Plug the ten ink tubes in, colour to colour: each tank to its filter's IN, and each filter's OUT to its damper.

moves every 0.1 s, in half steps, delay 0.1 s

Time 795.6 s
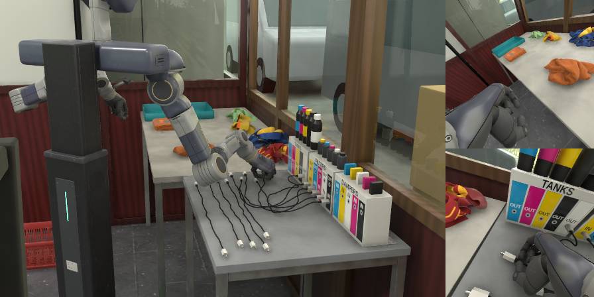C516 R544675744499593537600500501001t518535606i519558607m506545570r490540562l479540555e491634650 L397626798526597498493500400007t518469606i518437608m507456574r490460566l479460559e307595751

Ri499503500l500499504
Rm500500502r500500501
Rm500500501r500500501
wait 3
R500496500
R500488498
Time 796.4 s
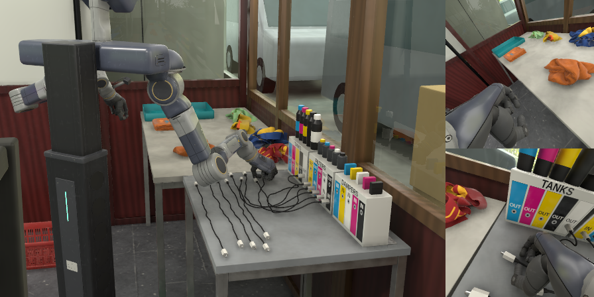C516 R544675744500593537600500501008t517531606i518563608m506544574r490540566l479539560e491634650 L397626798526597498493500400007t518469606i518437608m507456574r490460566l479460559e307595751

R499478496
R499468490
R500466484
R501474480e502498486
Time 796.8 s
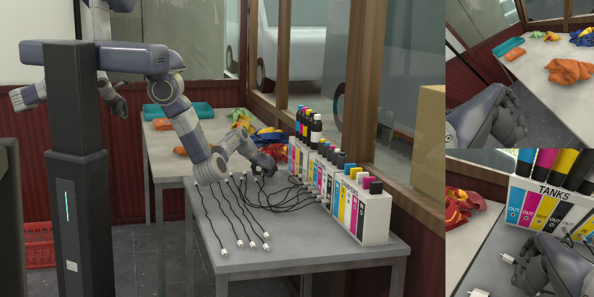C516 R544671744500593537600500500008t517531606i518563608m506544574r490540566l479539560e491634650 L397626798526597498493500400007t518469606i518437608m507456574r490460566l479460559e307595751

R499484480e500498486
R500494484
R499498492
hold
